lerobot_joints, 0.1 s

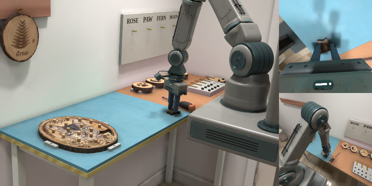R joints 27 39 8 133 -29 9 -55, 394 -121 805, 0 0 -100, 89 -46 0, 28. Torso joints 544. Base. Camera -277 1208 1331, 51 -80 -30, -83 -55 6
{"j1.pos": 27.2, "j2.pos": 38.6, "j3.pos": 7.7, "j4.pos": 133.2, "j5.pos": -28.6, "j6.pos": 9.4, "j7.pos": -55.4, "grip.pos": 26, "t1.pos": 544.0, "forward.pos": 0.0, "left.pos": 0.0, "turn_left.pos": 0.0}

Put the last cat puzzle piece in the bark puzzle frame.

{"j1.pos": 27.1, "j2.pos": 38.7, "j3.pos": 7.7, "j4.pos": 133.2, "j5.pos": -28.6, "j6.pos": 9.4, "j7.pos": -55.4, "grip.pos": 0, "t1.pos": 544.0, "forward.pos": 0.0, "left.pos": 0.0, "turn_left.pos": 0.0}
